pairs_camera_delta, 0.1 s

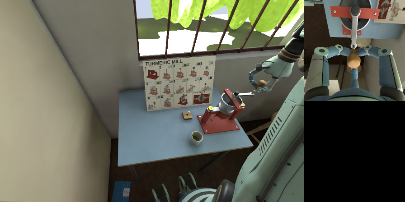R 473 -60 589, -8 64 77, 33 -71 62, 16, tips 0 -18 131, 13 7 132, -13 8 132. Base. Camera 676, 0 -64 -77

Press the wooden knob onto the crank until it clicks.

position x=-1 y=+3 z=+3 rotation rx=-0.5 ry=+0.3 rz=+0.4 grip=-15 thumb thumb_x=+0 thumb_y=+9 thumb_z=-5 index index_x=-13 index_y=-6 index_z=-9 middle middle_x=+12 middle_y=-7 middle_z=-8 | base forward=+0 left=+0 turn_left=+0.0
